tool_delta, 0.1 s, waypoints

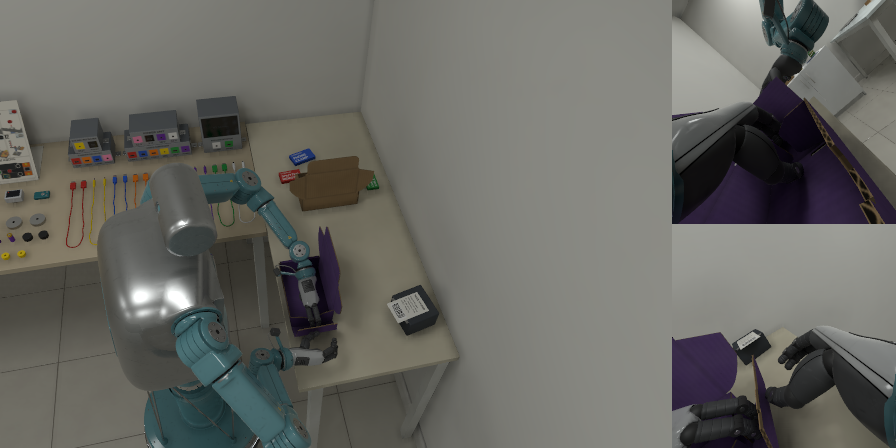R 57 1504 772, 43 38 82, 88 0 -47, 41, tips 15 20 124, 21 76 125, 4 76 125. L 19 1558 864, 19 90 -40, -26 44 86, 42, tips 16 -20 124, 21 -76 125, 4 -77 125. Base. Camera 2387, 5 78 63, 100 -6 0

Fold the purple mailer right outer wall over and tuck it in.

R500500501500500500505t502493501i500499500m500501500 L501505507500500500515t498509501i500501500m500503500 B500501500
